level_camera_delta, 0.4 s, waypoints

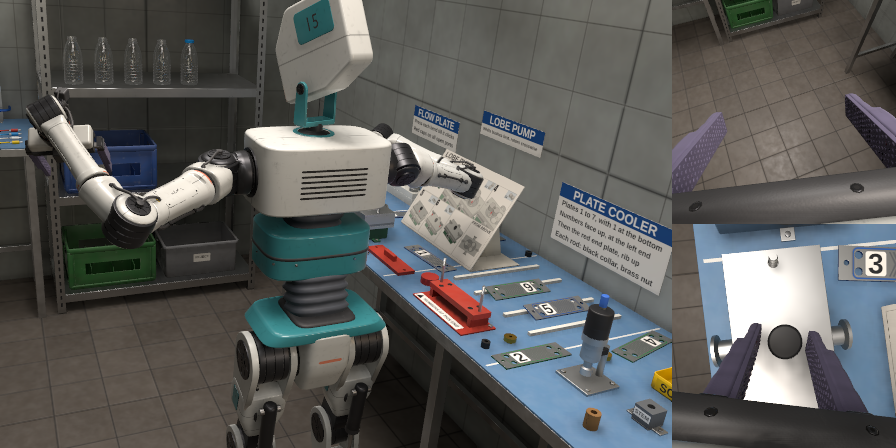R 162 714 2120, -7 92 39, 98 0 18, 48. L -570 500 1529, -6 66 75, 98 -10 17, 128. Base. Camera 833, 3 36 93, 100 -9 0

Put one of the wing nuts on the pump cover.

R507440499500502500500 L500500500
